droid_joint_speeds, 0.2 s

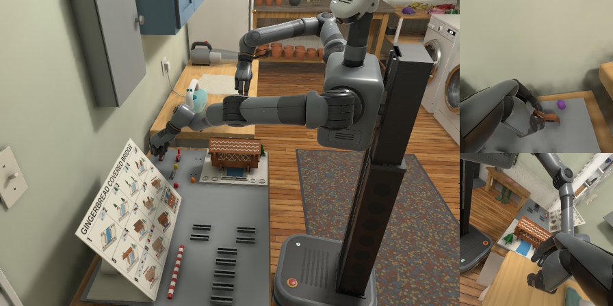R joints 65 98 -61 120 134 -64 -61, 477 -245 1010, 0 0 -100, 0 100 0, 24, tips 17 27 123, 25 67 125, 6 67 124, -13 40 67. L joints 85 18 -110 53 63 -55 117, 776 55 829, 12 -12 -99, -77 -64 -1, 3, tips 17 -33 123, 25 -60 125, 6 -44 75, -13 -40 67. Torso joints 642. Base. Camera 151 1113 1638, 23 -79 -56, -96 -28 -1

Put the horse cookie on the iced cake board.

[0.00, -0.01, 0.00, -0.01, 0.00, -0.01, 0.00, 0.76, 0.000, 0.000, 0.000, 0.000, 0.000, 0.000, 0.000, 0.000, 0.000, 0.000, 0.000, 0.000, -0.02, -0.01, 0.02, -0.04, -0.01, 0.01, -0.03, 1.00, 0.000, -0.008, 0.000, -0.001, 0.012, 0.000, 0.000, 0.000, 0.000, 0.000, 0.000, 0.000, -0.001, 0.000, 0.000, 0.00]
